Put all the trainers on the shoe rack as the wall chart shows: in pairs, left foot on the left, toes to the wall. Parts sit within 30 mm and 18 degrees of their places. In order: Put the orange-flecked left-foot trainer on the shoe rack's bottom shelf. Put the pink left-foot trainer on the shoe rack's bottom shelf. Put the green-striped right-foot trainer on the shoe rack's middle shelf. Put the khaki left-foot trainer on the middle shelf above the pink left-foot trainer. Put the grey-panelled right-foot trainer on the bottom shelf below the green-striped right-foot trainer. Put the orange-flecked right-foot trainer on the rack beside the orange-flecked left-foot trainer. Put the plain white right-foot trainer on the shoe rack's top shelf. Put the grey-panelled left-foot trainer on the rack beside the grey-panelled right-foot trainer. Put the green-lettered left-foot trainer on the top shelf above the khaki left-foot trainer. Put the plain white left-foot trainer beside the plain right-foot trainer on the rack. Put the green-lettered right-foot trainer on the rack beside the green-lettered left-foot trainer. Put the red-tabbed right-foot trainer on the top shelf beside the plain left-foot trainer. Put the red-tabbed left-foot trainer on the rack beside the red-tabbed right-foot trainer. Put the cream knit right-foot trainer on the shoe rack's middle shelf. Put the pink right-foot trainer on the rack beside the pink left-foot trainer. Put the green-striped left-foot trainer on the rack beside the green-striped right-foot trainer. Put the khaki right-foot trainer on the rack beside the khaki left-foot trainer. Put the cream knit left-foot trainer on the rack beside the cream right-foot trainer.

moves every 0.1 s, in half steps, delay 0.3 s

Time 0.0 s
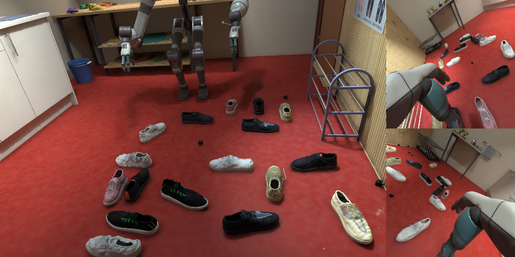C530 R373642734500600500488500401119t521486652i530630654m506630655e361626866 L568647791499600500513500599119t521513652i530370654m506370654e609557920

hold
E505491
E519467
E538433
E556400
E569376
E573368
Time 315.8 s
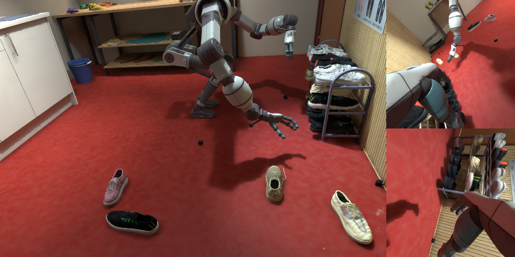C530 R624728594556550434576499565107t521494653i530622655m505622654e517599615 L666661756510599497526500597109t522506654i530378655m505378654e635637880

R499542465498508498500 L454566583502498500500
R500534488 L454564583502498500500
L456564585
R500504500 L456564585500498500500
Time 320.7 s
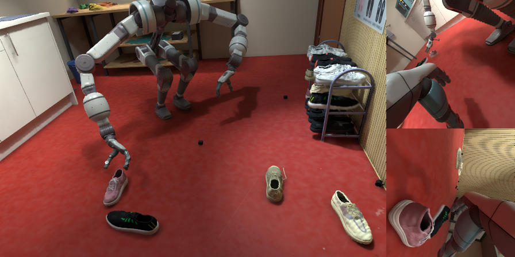C530 R363737564483547413598500480107t521494653i530622655m505622654e321612667 L543714738505599492584500555109t522506654i530378655m506378654e591610850

R487576508t500509500i500492500m500492500
R493586507502502501500t500510500i500490500m500490500
R498580503t500511500i500490500m500489500
R499568502t500511500i500490500m500489500
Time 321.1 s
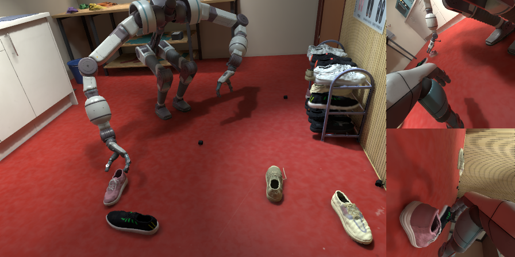C530 R361746565483547413598499481100t522498653i530619655m505619654e323618667 L543714738505599492584500555109t522506654i530378655m506378654e591610850

R499554502t500512500i500489500m500489500
R500532500t500511500i500489500m500489500
R502514501t500497500i500489500m500489500
Rt501503500i500498500m500499500
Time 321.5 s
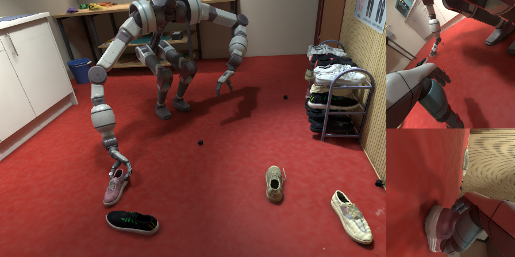C530 R360762565483547414598500480074t522511653i530606655m506605655e334633669 L543714738505599492584500555109t522506654i530378655m506378654e591610850

Rt502515499i500493499m501498499
R497504501t503529497i500489498m501497498
R500504500500500500500t504530496i500484498m501493498
R500504500t504530495i500481497m500489498
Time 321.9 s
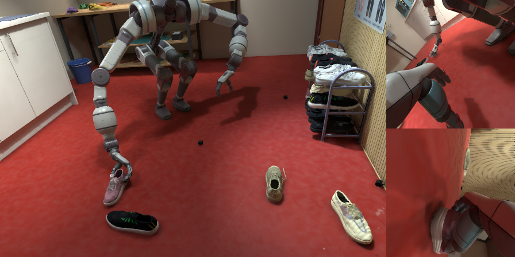C530 R361764565482547414598500480067t520511653i530600655m505598655e338637669 L543714738505599491584500555109t522506654i530378655m506378654e591610850

Ri499480497m500489498
hold
R502502501
R502500501
